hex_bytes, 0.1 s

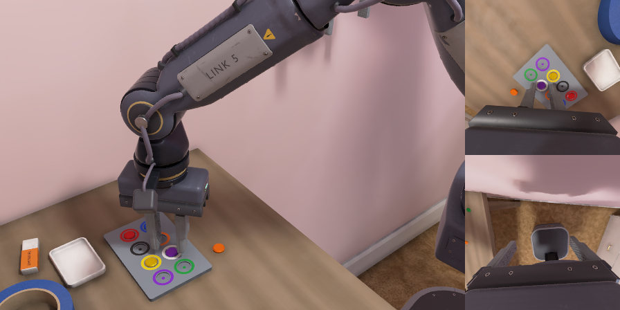R 206 310 882, 0 100 0, 69 0 72, 110. L -87 509 519, 0 100 0, -98 0 19, 27. Camera 1299, 0 57 82, 100 -1 0

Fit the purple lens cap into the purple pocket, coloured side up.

8008008008008008000007FB802808800800800C0F
